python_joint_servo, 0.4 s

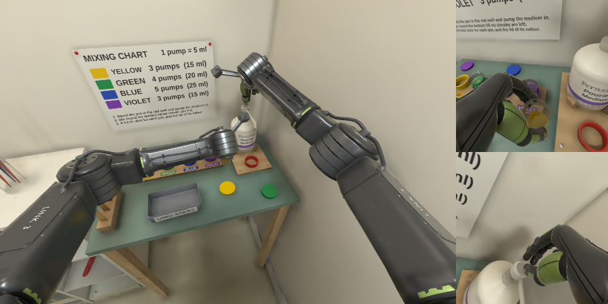R joints 85 2 -61 42 28 -67 47, 757 -68 242, 25 -2 -97, 96 -15 25, 3, tips 15 38 124, 23 56 126, 6 55 125, -10 41 66, -22 39 60. L joints 74 14 -85 85 30 -87 128, 609 17 105, 34 -31 -89, -67 -74 1, 43, tips 15 -11 124, 23 -70 126, 6 -69 126, -10 -43 56, -22 -42 51. Torso joints 453. Base. Head 0 43. Camera 109 0 577, 73 0 -68, 0 -100 0
right.servo_j([1.476, 0.037, -1.059, 0.737, 0.496, -1.161, 0.823])
right.gripper.move(0.003)
right.move_thumb(0.015, 0.038, 0.124)
right.move_index(0.023, 0.056, 0.126)
right.move_middle(0.006, 0.055, 0.125)
right.move_ring(-0.010, 0.041, 0.066)
right.move_little(-0.022, 0.039, 0.060)
left.servo_j([1.298, 0.252, -1.478, 1.488, 0.523, -1.523, 2.240])
left.gripper.move(0.043)
left.move_thumb(0.015, -0.011, 0.124)
left.move_index(0.023, -0.070, 0.126)
left.move_middle(0.006, -0.069, 0.126)
left.move_ring(-0.010, -0.043, 0.056)
left.move_little(-0.022, -0.042, 0.051)
torso.move(0.453)
base.move(0.000, 0.000, 0.000)
head.move(0.001, 0.750)

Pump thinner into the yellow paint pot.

right.servo_j([1.477, 0.037, -1.059, 0.737, 0.496, -1.162, 0.822])
right.move_index(0.024, 0.056, 0.125)
right.move_middle(0.006, 0.056, 0.125)
right.move_ring(-0.010, 0.040, 0.066)
right.move_little(-0.021, 0.039, 0.059)
left.servo_j([1.290, 0.110, -1.485, 1.301, 0.509, -1.444, 2.189])
left.gripper.move(0.029)
left.move_thumb(0.015, -0.025, 0.123)
left.move_index(0.023, -0.063, 0.124)
left.move_middle(0.007, -0.062, 0.124)
left.move_ring(-0.010, -0.043, 0.055)
left.move_little(-0.021, -0.041, 0.051)
